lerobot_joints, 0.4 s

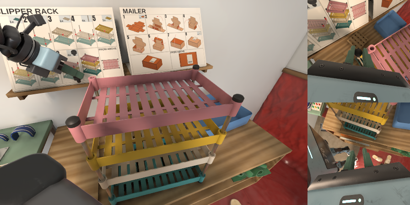R joints 99 48 -29 138 -65 96 20, 297 -147 459, 15 55 -82, 96 -27 0, 24. L joints 107 99 -51 128 -89 78 29, 400 448 465, 70 -3 -71, -4 -100 0, 23. Torso joints 455. Base. Head 27 36. Camera 162 40 636, 72 37 -59, 45 -89 0
{"right_j1.pos": 99.4, "right_j2.pos": 47.9, "right_j3.pos": -29.1, "right_j4.pos": 137.7, "right_j5.pos": -64.9, "right_j6.pos": 96.5, "right_j7.pos": 20.0, "right_grip.pos": 22, "left_j1.pos": 106.7, "left_j2.pos": 99.3, "left_j3.pos": -50.7, "left_j4.pos": 127.9, "left_j5.pos": -88.5, "left_j6.pos": 77.8, "left_j7.pos": 29.2, "left_grip.pos": 21, "t1.pos": 454.7, "forward.pos": 0.0, "left.pos": 0.0, "turn_left.pos": 0.0, "pan.pos": 26.9, "tilt.pos": 35.9}

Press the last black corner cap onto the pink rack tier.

{"right_j1.pos": 99.5, "right_j2.pos": 47.9, "right_j3.pos": -29.1, "right_j4.pos": 137.7, "right_j5.pos": -64.9, "right_j6.pos": 96.5, "right_j7.pos": 20.0, "right_grip.pos": 22, "left_j1.pos": 108.2, "left_j2.pos": 87.9, "left_j3.pos": -45.1, "left_j4.pos": 126.4, "left_j5.pos": -91.4, "left_j6.pos": 88.1, "left_j7.pos": 36.3, "left_grip.pos": 0, "t1.pos": 454.7, "forward.pos": 0.0, "left.pos": 0.0, "turn_left.pos": 0.0, "pan.pos": 26.8, "tilt.pos": 36.0}
